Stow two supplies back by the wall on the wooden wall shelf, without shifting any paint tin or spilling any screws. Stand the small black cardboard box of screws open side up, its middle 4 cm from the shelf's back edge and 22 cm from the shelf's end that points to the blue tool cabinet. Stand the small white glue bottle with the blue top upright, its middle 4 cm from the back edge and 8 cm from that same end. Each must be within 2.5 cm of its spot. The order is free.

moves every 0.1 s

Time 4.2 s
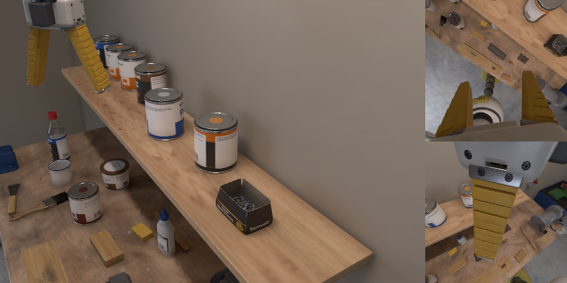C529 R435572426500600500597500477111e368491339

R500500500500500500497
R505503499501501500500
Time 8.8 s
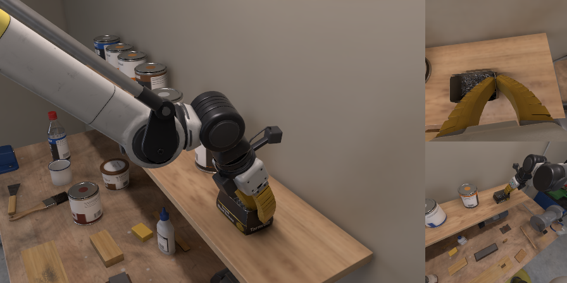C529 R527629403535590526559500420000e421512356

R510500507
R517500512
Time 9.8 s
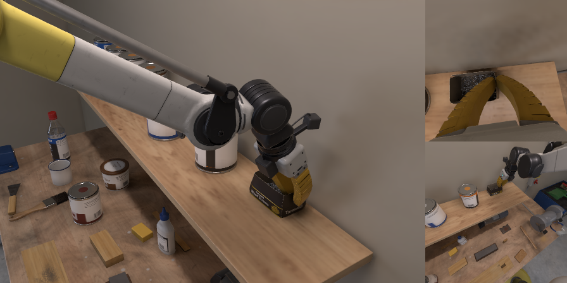C529 R546629416535590526559500420001e432524363

R503500502
R500500501500501500500
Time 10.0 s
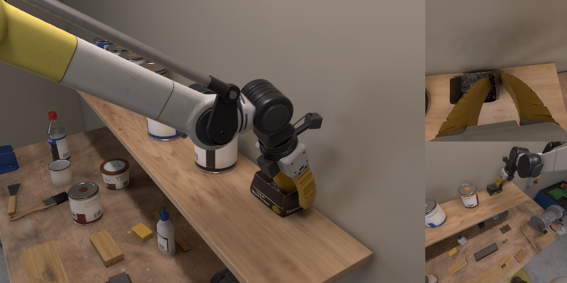C529 R547629417535590526559500419027e432525363

R499500500
hold
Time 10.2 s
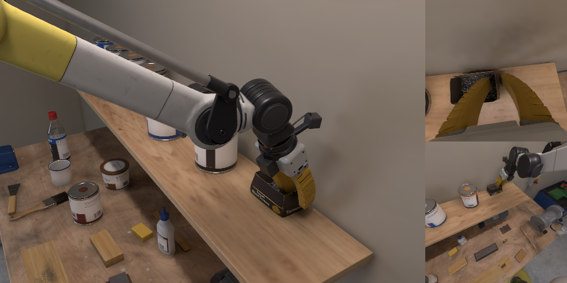C529 R546629417536590526559500419027e432525363

hold
hold
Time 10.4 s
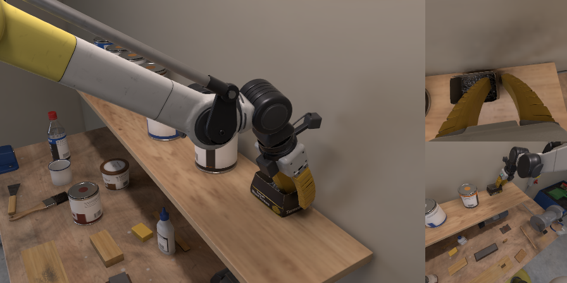C529 R546629417536590526559500419027e432525363

R500491500
R498480499
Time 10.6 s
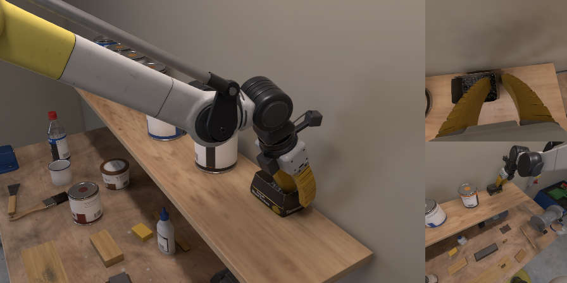C529 R546627417535590526559500419027e432524363

R495471497501499499500
R490469494502499498512
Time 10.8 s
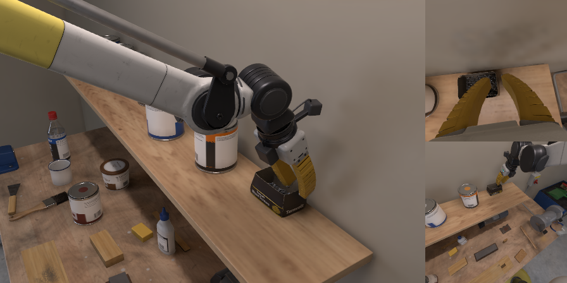C529 R545620416536589527559500420027e429521362

R477477488
R463488481501499498526
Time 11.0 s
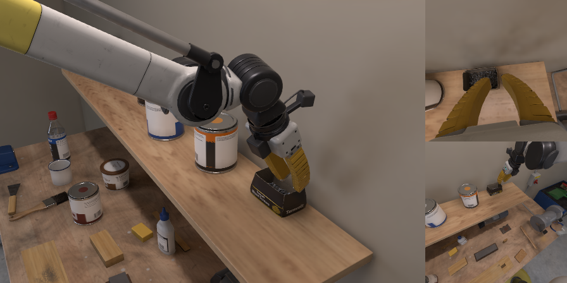C529 R540616413537589528560500420027e425516360

R453496476501499498500
R449500474502499498539
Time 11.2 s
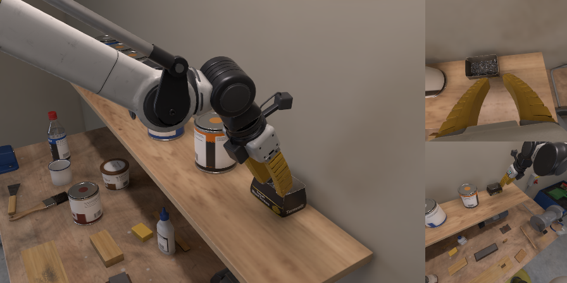C529 R530616408539588529560500420043e418509356

R448502475
R447504477501499499525
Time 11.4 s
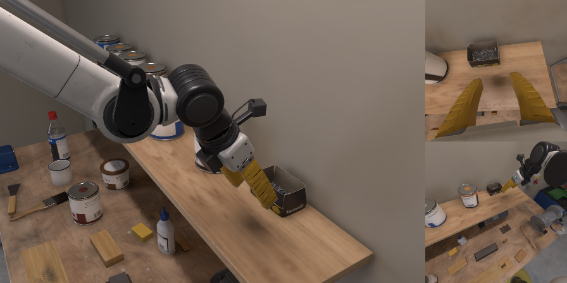C529 R519616403540587530560500420071e410504353

R446505483501499499500
R443507488501499499514
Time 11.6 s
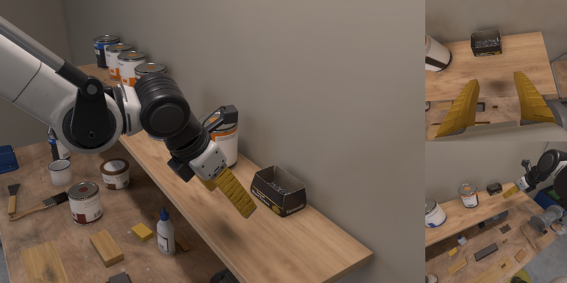C529 R507617400541586531561500421086e403500350

R443509495501499500500
R444511500501499500513
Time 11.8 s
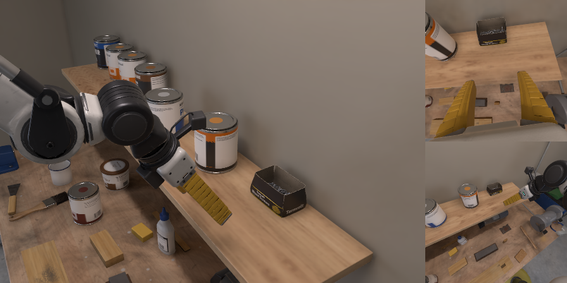C529 R496619399542585533561500421099e397497348

R447512506501499499500
R451512509501499499505
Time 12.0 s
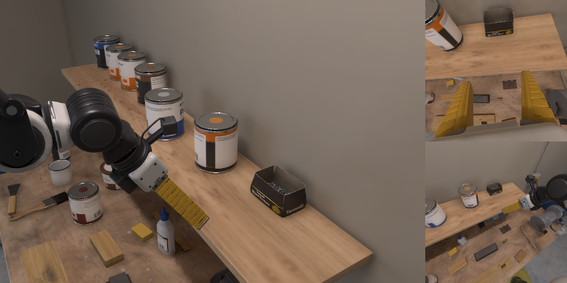C529 R485621400543584533562500421110e392495348

R462510509
R475507506500499501500
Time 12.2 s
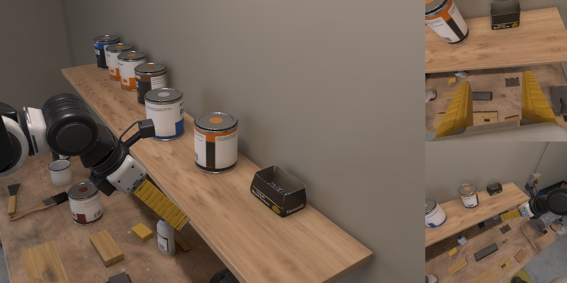C529 R477623402543584534562500421111e389494348

R489504503500499501500
hold
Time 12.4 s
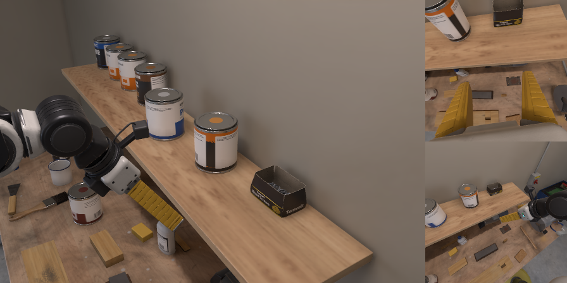C529 R476624403543584534562500422111e388494348

hold
hold
R500501501
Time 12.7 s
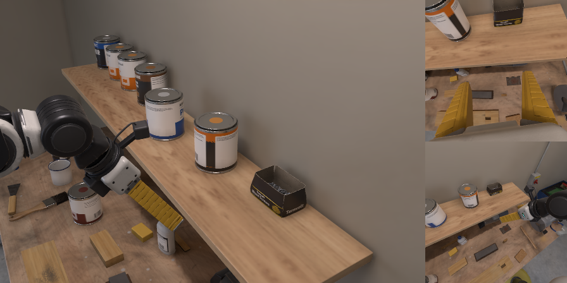C529 R476624403543584534562500422111e388494348

R500505501e500505500
R500511500e499512500
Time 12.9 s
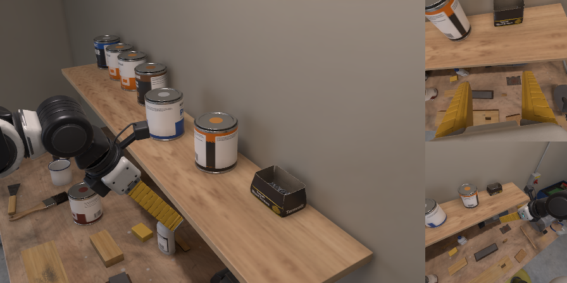C529 R476625403542584534562500422111e389495349

R500518500e498519499
R500522500e501522500
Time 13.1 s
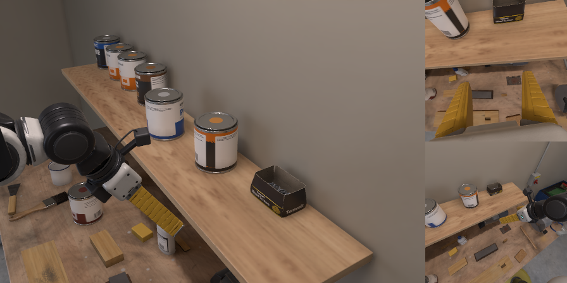C529 R476628403542584534562500422111e389499348

R500528500e505524503
R500527500e506523503
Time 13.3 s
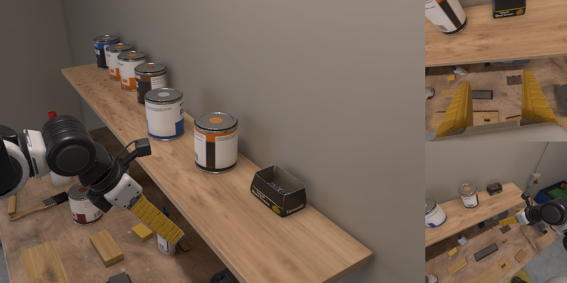C529 R476634403542584534562500422111e390504349

R500523500e503522501
R500521500e499522499
